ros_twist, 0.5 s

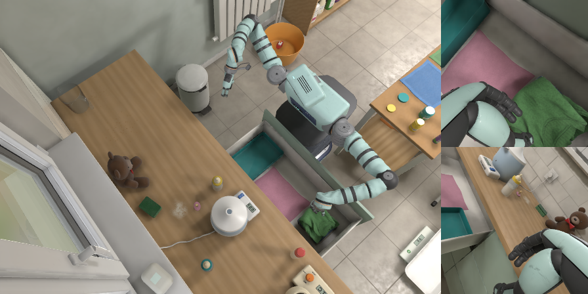R 416 -312 409, 0 0 -100, 92 40 0, 36, tips 13 15 104, 17 64 105, 3 64 106. L 444 433 191, 0 62 -78, 1 78 62, 25, tips 13 -20 105, 17 -57 106, 4 -58 105. Base. Camera 1020 364 1883, -23 -29 -93, -76 65 -1

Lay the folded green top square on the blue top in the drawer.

right_twist: {linear: {x: 0.000, y: 0.001, z: 0.000}, angular: {x: 0.00, y: 0.00, z: 0.00}}
right_gripper: {position: 0.036}
right_thumb: {thumb_x: 0.000, thumb_y: 0.000, thumb_z: 0.000}
right_index: {index_x: 0.000, index_y: 0.000, index_z: 0.000}
right_middle: {middle_x: 0.000, middle_y: 0.000, middle_z: 0.000}
left_twist: {linear: {x: 0.044, y: 0.071, z: -0.098}, angular: {x: -0.15, y: 0.00, z: 0.01}}
left_gripper: {position: 0.007}
left_thumb: {thumb_x: 0.000, thumb_y: -0.013, thumb_z: 0.000}
left_index: {index_x: 0.000, index_y: 0.018, index_z: 0.000}
left_middle: {middle_x: 0.000, middle_y: 0.017, middle_z: 0.000}
cmd_vel: {linear: {x: 0.000, y: 0.000}, angular: {z: 0.000}}
